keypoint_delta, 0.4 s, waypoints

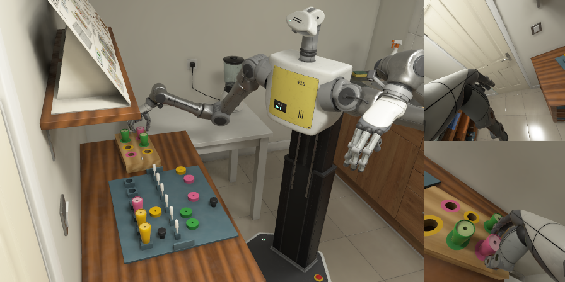R -361 940 1765, -2 100 -1, -97 -2 -24, 52, tips 13 17 134, 26 85 135, 7 85 135, -11 45 65. L 385 475 786, 0 100 0, 73 0 68, 104, tips 9 10 133, 25 -112 135, 7 -113 135, -11 -113 131. Base. Camera 1901, 1 49 87, 100 -2 0

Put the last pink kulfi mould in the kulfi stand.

R503460479503500504495500498t500499500i500501500m500501500r500499507 L500500500 B500500500
